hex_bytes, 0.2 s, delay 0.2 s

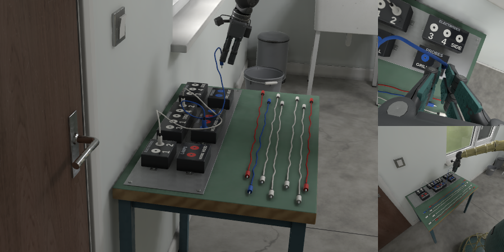R 151 629 2046, -23 97 10, 13 -7 99, 11. Camera 802, 1 40 92, 100 -2 0

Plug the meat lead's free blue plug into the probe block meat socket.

78B7FC93C806811817FFF
